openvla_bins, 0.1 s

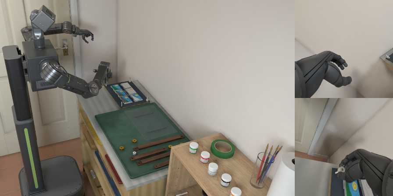R -317 -126 2294, -6 85 52, 5 -52 85, 10, tips 13 27 104, 20 50 105, 5 49 105, -9 36 47, -18 35 43. L -441 -440 2287, 31 68 67, -80 56 -20, 28, tips 13 -19 104, 20 -59 105, 5 -60 106, -8 -34 56, -18 -33 50. Base. Camera 2000, 6 -85 -52

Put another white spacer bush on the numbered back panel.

128 133 131 128 128 128 0 128 128 128 128 128 128 128 128 128 128 128 128 128 128 128 128 128 128 128 128 128 90 128 128 128 128 128 128 128 128 128 128 128 128 128 128 128 128 128 128
